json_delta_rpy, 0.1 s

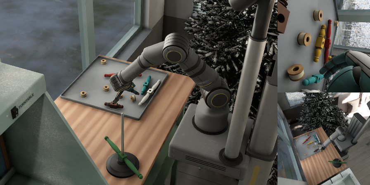R 435 -83 69, -47 -50 -73, 73 -68 0, 42, tips 13 12 104, 17 67 106, 4 67 105. Base. Camera -125 1257 1149, 30 -74 -60, -92 -39 2

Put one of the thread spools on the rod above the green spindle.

{"arm": {"position": {"x": 0.2, "y": -0.5, "z": -0.3}}}
